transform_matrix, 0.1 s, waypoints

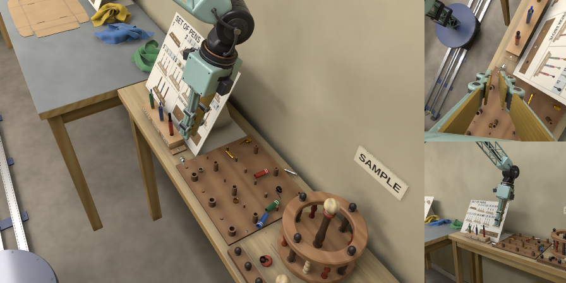R 774 -196 149, -28 14 -95, 92 32 -23, 17. Camera 453 -895 869, 35 61 -71, 87 -49 0
matrix: -0.274 0.919 -0.282 0.774 0.937 0.322 0.138 -0.196 0.217 -0.227 -0.949 0.149; gripper: 0.017

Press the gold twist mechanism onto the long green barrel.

matrix: -0.114 0.991 -0.064 0.813 0.969 0.125 0.212 -0.214 0.218 -0.038 -0.975 0.125
